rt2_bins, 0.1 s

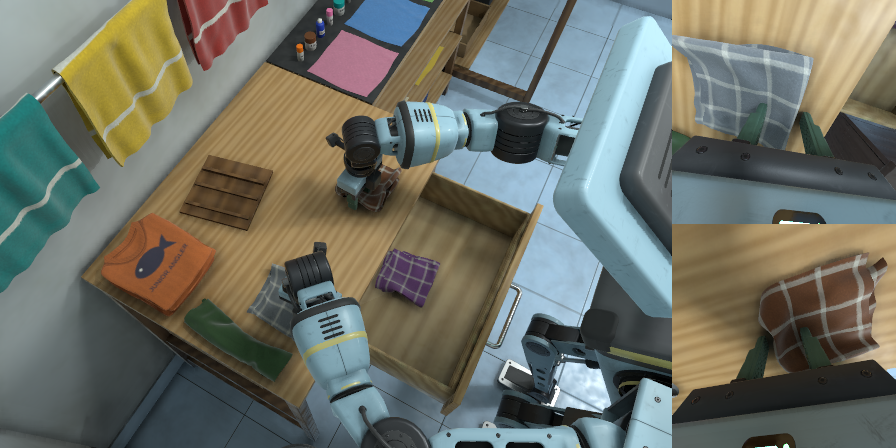R 664 -65 818, -1 0 -100, -9 -100 0, 46. L 622 230 818, 5 -1 -100, -100 -7 -5, 47. Base. Camera 402 492 1811, 24 -41 -88, -88 -48 -2

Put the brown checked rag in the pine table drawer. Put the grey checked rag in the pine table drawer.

0 128 128 127 128 128 128 149 128 128 127 128 128 128 146 128 128 128
